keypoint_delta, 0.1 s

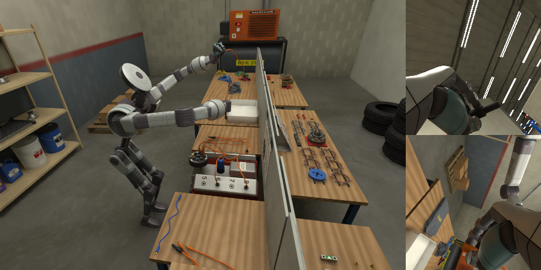R 163 761 1768, 52 28 81, -84 0 54, 7, tips 21 43 153, 33 71 155, 8 70 155. L 140 326 1783, 45 6 -89, 21 96 16, 12, tips 21 -42 153, 34 -76 155, 8 -73 154. Base. Camera 1148, -2 52 85, 100 4 0

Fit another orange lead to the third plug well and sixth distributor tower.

R469482455500500498513500492t504530489i497483494m500486494 L516532502489520500492546498t504470489i497516495m499514494 B500500500
